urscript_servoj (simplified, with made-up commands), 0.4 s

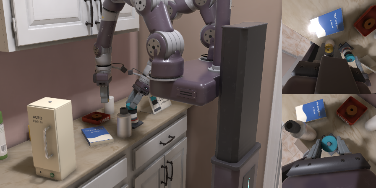R joints -8 18 77 74 116 29 16, 415 -40 109, 31 49 -82, 85 -53 0, 50. L joints -9 26 37 95 0 23 42, 418 132 179, -1 0 -100, 54 -84 -1, 27. Torso joints 891. Base. Camera -566 1116 614, 60 -75 -29, -79 -62 -1
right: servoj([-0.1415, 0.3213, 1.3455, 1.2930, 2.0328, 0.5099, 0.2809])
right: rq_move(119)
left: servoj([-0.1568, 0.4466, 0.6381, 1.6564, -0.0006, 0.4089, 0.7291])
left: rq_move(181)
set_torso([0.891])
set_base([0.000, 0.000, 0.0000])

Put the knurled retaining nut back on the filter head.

right: servoj([-0.1424, 0.3307, 1.3519, 1.2799, 2.0413, 0.5103, 0.2727])
right: rq_move(127)
left: servoj([-0.1564, 0.4474, 0.6373, 1.6553, -0.0002, 0.4105, 0.7284])
left: rq_move(196)
set_base([0.000, 0.000, 0.0002])
